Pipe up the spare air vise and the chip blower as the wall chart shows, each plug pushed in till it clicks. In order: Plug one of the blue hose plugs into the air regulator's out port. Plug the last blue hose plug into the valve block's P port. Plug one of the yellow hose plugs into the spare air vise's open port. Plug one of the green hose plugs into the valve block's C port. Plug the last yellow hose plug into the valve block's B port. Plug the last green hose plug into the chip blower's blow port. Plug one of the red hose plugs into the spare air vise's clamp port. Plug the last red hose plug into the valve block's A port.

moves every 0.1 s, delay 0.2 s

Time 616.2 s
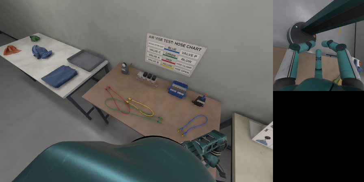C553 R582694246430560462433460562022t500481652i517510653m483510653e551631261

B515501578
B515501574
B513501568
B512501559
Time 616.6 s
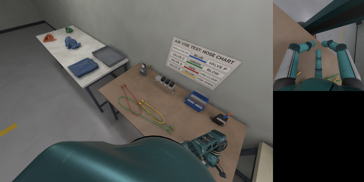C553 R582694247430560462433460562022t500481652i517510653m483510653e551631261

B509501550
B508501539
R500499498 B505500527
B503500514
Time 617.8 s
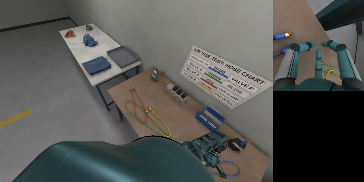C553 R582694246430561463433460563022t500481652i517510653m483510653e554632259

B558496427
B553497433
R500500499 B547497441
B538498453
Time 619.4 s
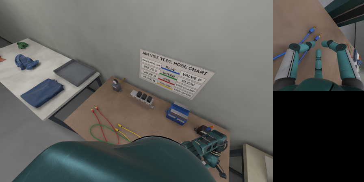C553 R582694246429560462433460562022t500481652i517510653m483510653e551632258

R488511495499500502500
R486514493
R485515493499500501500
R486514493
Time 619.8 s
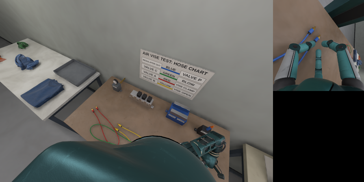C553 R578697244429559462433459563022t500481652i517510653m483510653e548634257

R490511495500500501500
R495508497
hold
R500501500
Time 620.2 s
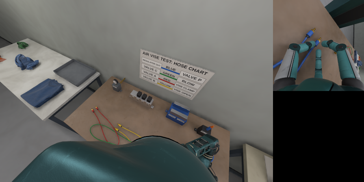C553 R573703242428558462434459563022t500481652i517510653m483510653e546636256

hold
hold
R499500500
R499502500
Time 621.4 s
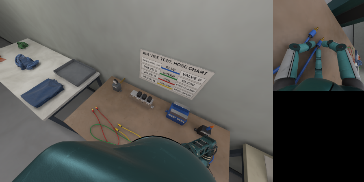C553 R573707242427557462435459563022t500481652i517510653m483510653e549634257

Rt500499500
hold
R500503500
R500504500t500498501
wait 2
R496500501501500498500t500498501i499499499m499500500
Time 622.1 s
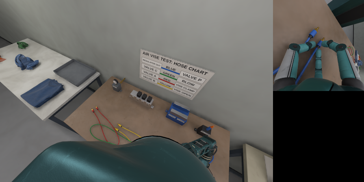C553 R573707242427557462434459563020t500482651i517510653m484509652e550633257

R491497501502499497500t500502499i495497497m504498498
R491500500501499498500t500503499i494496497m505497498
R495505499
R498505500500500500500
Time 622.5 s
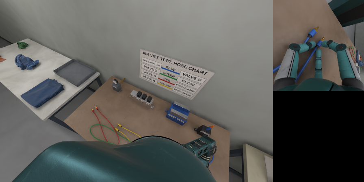C553 R571706242429560462433460562017t500482651i514508651m486508651e542638255

R500503500t500500502i501500503m500500502
Rt500495502i501500503m496502502
Ri500500502
Rt500497502i501500500m499501501
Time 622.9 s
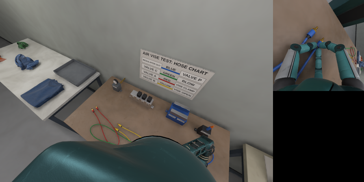C553 R571708242430560462433460562010t500487651i512507651m489507651e543638255

Rt500501500i496498497m503498499
R500500500i495497497m504498499
Rt500501500
Ri498499499
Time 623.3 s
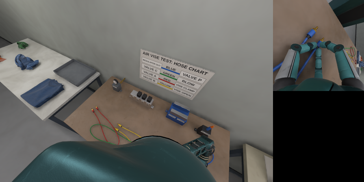C553 R571707242430560462433460562009t500487651i510506651m489506651e543638255

hold
Rt500501500
R500500500
Rt500502500
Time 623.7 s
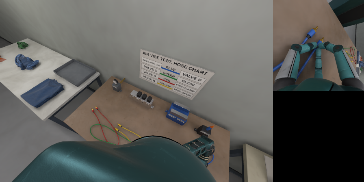C553 R571707242430560462433460562006t500487651i508504650m489506651e542638255

hold
Ri499499500
Rt500501499i500500501
Rt500498500i503502502m499500500
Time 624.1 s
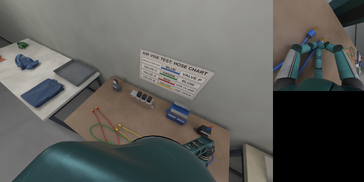C553 R571707242430560462433460562006t500487651i507504650m489506651e542638255

Rt500495501i508504502m496502501
Rt500495501i508505502m494503501
Rt500494501m495503501
Rt500494502
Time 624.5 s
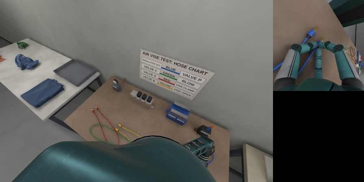C553 R571707242430560462433460562013t500485651i513508652m487507652e543638255

Rt500494502m496502501
R501500500m496503501
R501501500t500501502i496498500m502499501
R501503500t500502501
R500505500t500503501i496497500
Rt500504501i495497500m504498501
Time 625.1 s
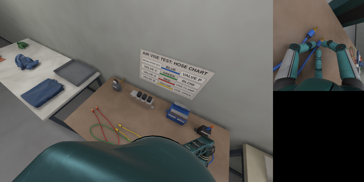C553 R571707242430560462433460562017t500484652i514508653m485509652e543638255

Rt500499501i499499500m500500501
Rt500502499i495497497m504497498
Rt500504498i494496497m506496497
hold
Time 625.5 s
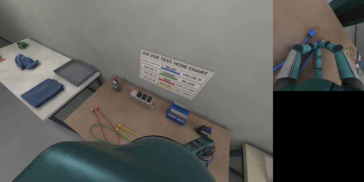C553 R571707242430560462433460562008t500488652i510506653m489506653e544638255

hold
hold
R500498503500502500500
R500494508501504501500
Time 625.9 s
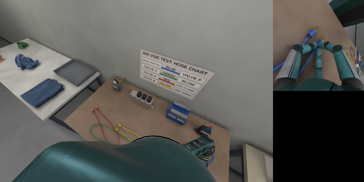C553 R571707242430560462433460562006t500489652i508505652m490506652e544638255

R500487516502509503500
R499482524502513504500t500503499i499500500m504497498
R494483531503517504500
R489488536504521504500
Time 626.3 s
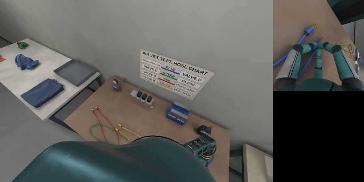C553 R571704247425559470440457567004t500488652i506503651m489506652e547635257

R488493538504523503500t500504498i499499499m505497497
R489496537504523502500i498499499m506497497
R493498536504523501500t500505498m506496497
R496499534504523501500i498499499
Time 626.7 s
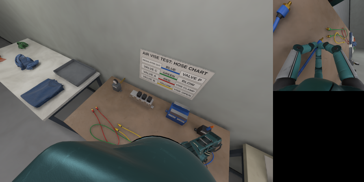C553 R567699262417556496463451579004t500488652i506503651m489506652e551632258

R499499532503524501500
R500501530503524501500
R501501529503523501500
R501502529502523501500
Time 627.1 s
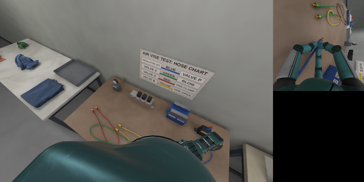C553 R565699277421555526492447585004t500488652i506503651m489506653e552631258

R500502530502523502500t500504498
R498503532502523504500
R494504535503523505500t500505498
R489504538503523506500
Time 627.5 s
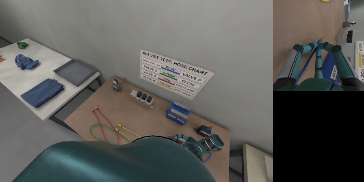C553 R566700291433552553521445581004t500488652i506503651m489506653e551632257

R482503539503522506500
R474503540502522507500
R463501538502520506500
R455498534501518505500
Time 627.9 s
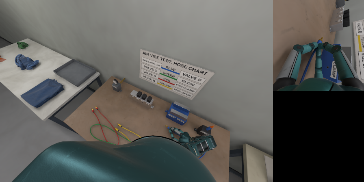C553 R561701308449545574550445567004t500489652i506503651m489506653e540639256

R449495528500516504500
R447494524500513504500
R446494522500511503500
R446494522500511502500
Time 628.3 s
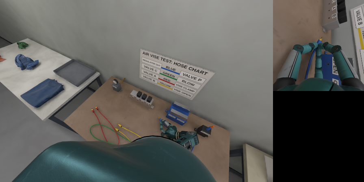C553 R543700322466542584568450553004t500489652i506503651m489506653e517648250

R446495523500511502500
R446496524500510502500
R447496525499510502500
R447496525499510501500
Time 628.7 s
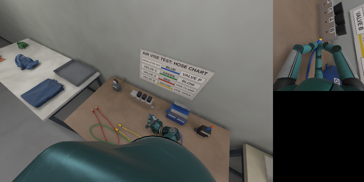C553 R521698332479542588578453541004t500489652i506503651m489506653e501650241

R448497526500510501500
R448498526500510500500
R448498526500510500500
R448497527500510500500
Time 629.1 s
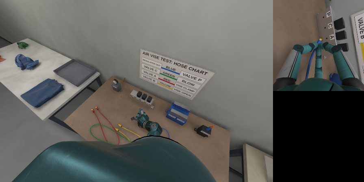C553 R500697343492544589584455530003t500489652i506503651m489506653e500650235

R448498528500510500500
R448498528499510499500
R447497528499510499500
R447497529499511500500
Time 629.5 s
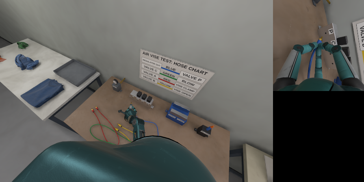C553 R479696354506545589588456517003t500489652i505503651m489506653e500650244

R447498529499512501500
R448499528499513501500
R451499525499512501500
R457499522498511501500
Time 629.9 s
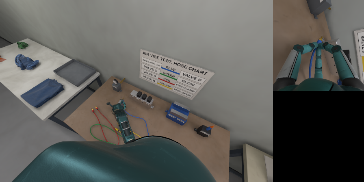C553 R457696366521546586589455502003t500489652i505503651m490506653e489646262

R469499516498508501500
R480499510499505501500
R492500504
R498499501t500504498
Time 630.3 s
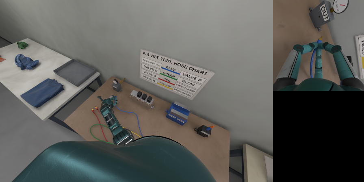C553 R442696375533548581589455490003t500489652i505503651m490506653e475638276

Ri499500500m505497498
hold
hold
hold
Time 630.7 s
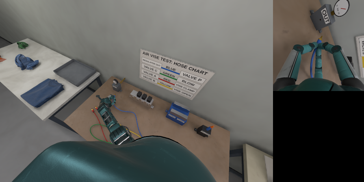C553 R441695375534548581589456489003t500489652i505503651m490506653e474637277

Re501504499
Re501508498
Re502511497
Re502513497
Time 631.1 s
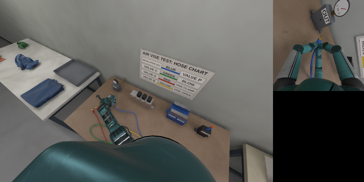C553 R441695375533548581589456490003t500489652i505503651m490506653e475638276

R500499500e502515497
R500499500500501500500e502517497
Re502518497
Re502520497
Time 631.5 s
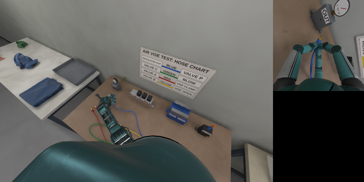C553 R441690375533548581589456489003t500489652i505503651m490506653e475640275

Re502521497
Re502522498
Re501522499
Re501522499
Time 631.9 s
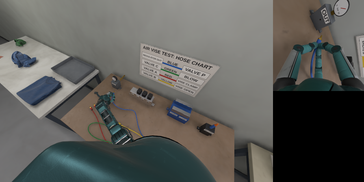C553 R441682375534548581589456489003t500489652i505503651m490506653e476641274

Re500522500
Re500521501
Re499520501
Re499520502
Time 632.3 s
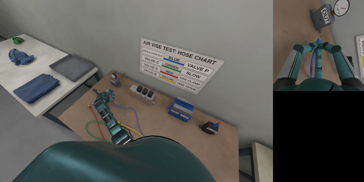C553 R441673375534548581589456489003t500489652i505503651m490506653e476641274

Re499520502
Re498520503
Re498520503
Re497520504
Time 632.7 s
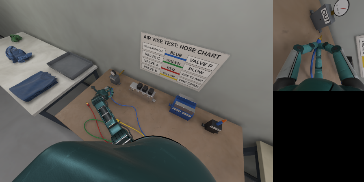C553 R441664375534548581589456489003t500489652i505503651m490506653e476640275

Re497519504
Re497517504
R500500500e497514504
Re498512503
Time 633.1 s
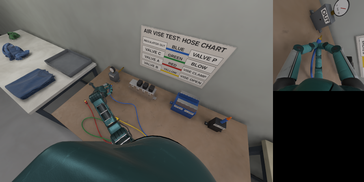C553 R441655375534548581589456489003t500489652i505503651m490506653e475639276

Re498509503
Re499507502
Re499506502
R500501500
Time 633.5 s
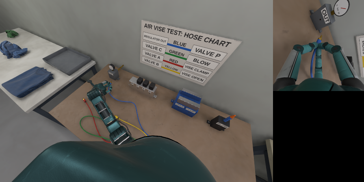C553 R441649375534548581589456489003t500489652i505503651m490506653e474637277

hold
hold
R496501504500501500500
R490501509499503501500
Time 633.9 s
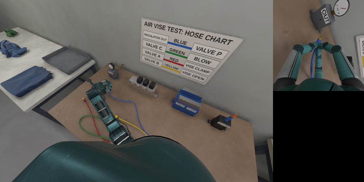C553 R441648375534548581589456489003t500489652i505503651m490506653e473637278

R480501518498507501500
R472502524497509502500
R473503528495508503500
R481504527495506503500
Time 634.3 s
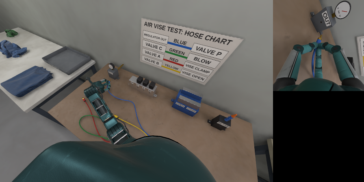C553 R435648381539550577588456483003t500489652i505503651m490506653e465629285

R491503521496504503500
R499503513497502503500
R501502506498500502500
R501501502
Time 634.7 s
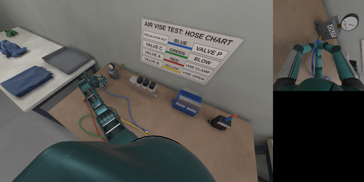C553 R429650390544556570588458478003t500489652i505503651m490506653e460617294

hold
hold
R504499503499505501500
R508498506499510501500
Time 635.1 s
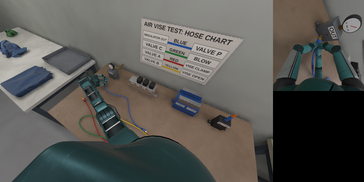C553 R429650391543557570589459479003t500489652i505503651m490506653e460616295

R509497506499510501500
R508499504499508500500
R505499502500505500500
hold
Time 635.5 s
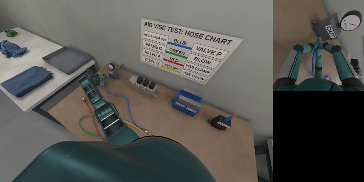C553 R432650393550559564586460470003t500489652i505503651m490506653e458611298

hold
hold
R501500502
R502499504
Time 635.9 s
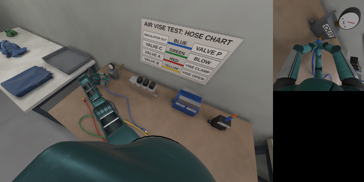C553 R433650393552559562585460467003t500489652i505503651m490506653e458610299

R503499506
R503500505
R503501505
R502501505
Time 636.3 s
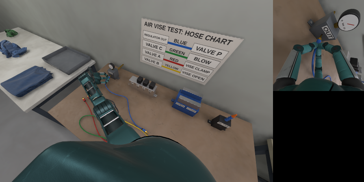C553 R434650395552559562585460467003t500489652i505503651m490506653e458609300

R501500506500498500500
R500499508500495500500
R503499509500494500500
R506500510500494500500
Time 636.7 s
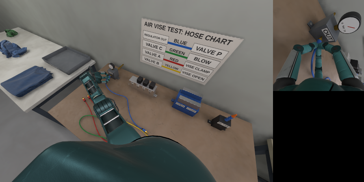C553 R434650398550559564586460470003t500489652i505503651m490506653e459607302

R508502510500496500500
R508502510500497500500
R509502512t500503499i498499499m506496497
R510502514
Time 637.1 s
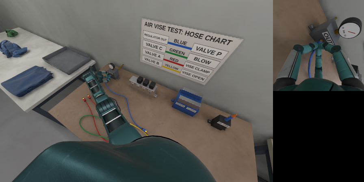C553 R435650401545560566588460476002t500490651i505503651m489506653e461608304

R511501514t500503499
Rm507496497
hold
hold
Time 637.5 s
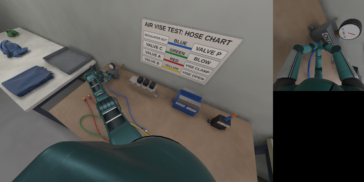C553 R436650402545560566589460476002t500490651i505503651m489506653e462607305

R504503503
R501503498
R500503497t500500499i501501500m504498498
R500502498t500495500i507504501m498501499
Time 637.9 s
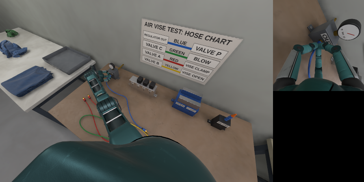C553 R435650401545559567588460476002t500490652i505503651m490506653e461609303

Rt500491501i511506502m494504500
R499502499t500491501i510506501m493504500
Rt500493501i507504501
Rt500498500
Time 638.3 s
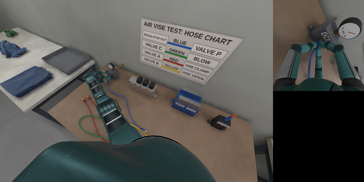C553 R435650400545559567588460476017t500482652i514508652m486508652e461609302

hold
R500498499
R501494496
R501489492501502500500
